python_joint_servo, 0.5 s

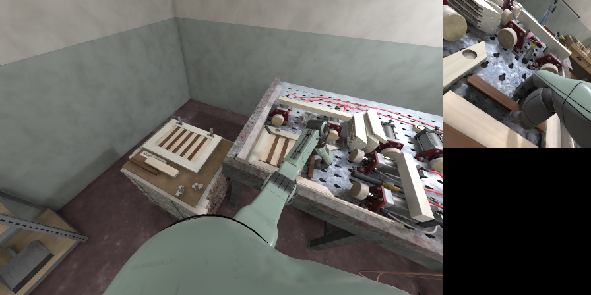R joints 55 49 56 -29 -97 72, 419 -629 831, 9 10 -99, -67 -73 -14, 18, tips 20 38 148, 31 75 150, 8 75 149, -14 52 67. Torso joints 544. Base. Head -15 50. Camera 104 -20 1520, 62 -17 -77, -26 -97 0
arm.servo_j([0.958, 0.857, 0.982, -0.499, -1.700, 1.249])
arm.gripper.move(0.018)
arm.move_thumb(0.020, 0.038, 0.148)
arm.move_index(0.031, 0.075, 0.150)
arm.move_middle(0.008, 0.075, 0.149)
arm.move_ring(-0.014, 0.052, 0.067)
torso.move(0.544)
base.move(0.000, 0.000, 0.000)
head.move(-0.262, 0.874)

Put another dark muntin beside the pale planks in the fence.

arm.servo_j([0.974, 0.867, 0.956, -0.451, -1.694, 1.248])
arm.gripper.move(0.021)
arm.move_thumb(0.020, 0.036, 0.148)
arm.move_index(0.031, 0.076, 0.150)
arm.move_middle(0.008, 0.076, 0.149)
